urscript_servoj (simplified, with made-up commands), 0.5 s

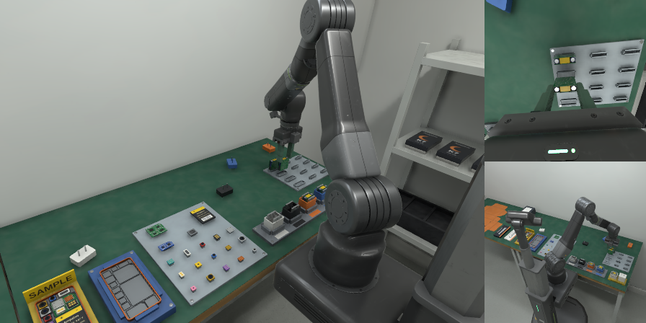R joints 25 46 85 0 48 -25, 497 -278 90, 0 0 -100, 0 -100 0, 44. Torso joints 475. Base. Camera -154 569 643, 63 -61 -48, -66 -74 6
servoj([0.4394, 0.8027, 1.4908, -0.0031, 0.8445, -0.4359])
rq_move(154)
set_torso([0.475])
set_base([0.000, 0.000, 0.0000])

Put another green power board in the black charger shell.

servoj([0.3702, 0.6025, 1.7709, -0.0036, 0.7674, -0.3667])
rq_move(177)
set_base([0.000, 0.000, 0.0001])
